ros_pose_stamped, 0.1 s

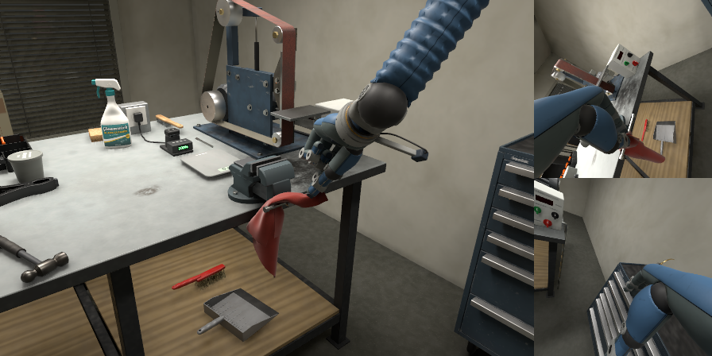R 642 102 1081, 0 0 -100, 100 0 0, 154, tips 26 -17 196, 37 167 199, 7 168 200, -22 168 194. L 473 806 1024, 9 44 -89, -99 -8 -14, 0, tips 26 -63 199, 30 -86 201, 11 -72 101, -19 -69 90. Camera -400 797 1421, 91 13 -40, 14 -99 0
right_pose: {position: {x: 0.6423, y: 0.1021, z: 1.0808}, orientation: {x: -0.707, y: -0.707, z: 0.002, w: 0.000}}
right_gripper: {position: 0.1536}
right_thumb: {thumb_x: 0.0263, thumb_y: -0.0173, thumb_z: 0.1964}
right_index: {index_x: 0.0371, index_y: 0.1670, index_z: 0.1985}
right_middle: {middle_x: 0.0070, middle_y: 0.1678, middle_z: 0.1996}
right_ring: {ring_x: -0.0221, ring_y: 0.1684, ring_z: 0.1937}
left_pose: {position: {x: 0.4727, y: 0.8059, z: 1.0241}, orientation: {x: -0.726, y: 0.647, z: 0.116, w: 0.202}}
left_gripper: {position: 0.0000}
left_thumb: {thumb_x: 0.0258, thumb_y: -0.0634, thumb_z: 0.1988}
left_index: {index_x: 0.0303, index_y: -0.0863, index_z: 0.2010}
left_middle: {middle_x: 0.0108, middle_y: -0.0720, middle_z: 0.1012}
left_ring: {ring_x: -0.0193, ring_y: -0.0688, ring_z: 0.0895}

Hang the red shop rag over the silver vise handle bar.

right_pose: {position: {x: 0.6422, y: 0.1020, z: 1.0809}, orientation: {x: -0.707, y: -0.707, z: 0.001, w: 0.000}}
left_pose: {position: {x: 0.4568, y: 0.7962, z: 0.9856}, orientation: {x: -0.727, y: 0.648, z: 0.114, w: 0.195}}
left_thumb: {thumb_x: 0.0279, thumb_y: -0.0795, thumb_z: 0.1935}
left_index: {index_x: 0.0333, index_y: -0.0682, index_z: 0.1948}
left_middle: {middle_x: 0.0108, middle_y: -0.0714, middle_z: 0.1016}
left_ring: {ring_x: -0.0194, ring_y: -0.0688, ring_z: 0.0894}
